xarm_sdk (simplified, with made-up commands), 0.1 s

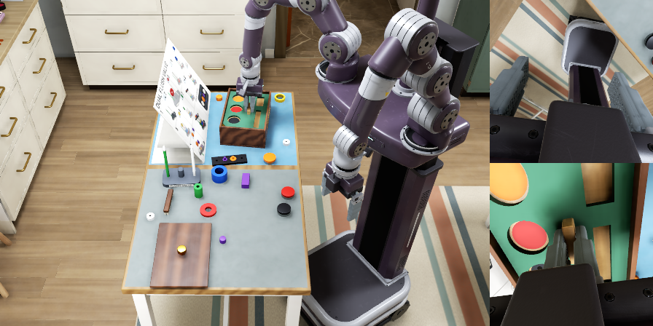R 197 -485 913, 1 -1 -100, -77 64 -1, 11. L 352 192 1117, -1 0 -100, 0 -100 0, 94. Base. Camera 1059 844 2190, -38 -60 -70, -84 54 0
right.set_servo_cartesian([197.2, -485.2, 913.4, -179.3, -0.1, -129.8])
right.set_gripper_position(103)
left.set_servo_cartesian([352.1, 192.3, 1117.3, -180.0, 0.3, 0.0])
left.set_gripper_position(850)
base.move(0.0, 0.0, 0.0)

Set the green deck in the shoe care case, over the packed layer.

right.set_servo_cartesian([197.4, -485.2, 908.3, -179.2, -0.1, -129.8])
right.set_gripper_position(1)
left.set_servo_cartesian([351.9, 192.1, 1117.4, -180.0, 0.3, 0.0])
